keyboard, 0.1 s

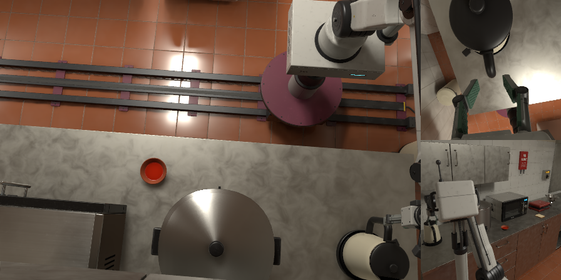R 552 1130 -31, -1 99 -12, -99 0 14, 48. Base. Camera 1378, -1 98 20, 100 1 0

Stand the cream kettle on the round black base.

> d1 r5 w7
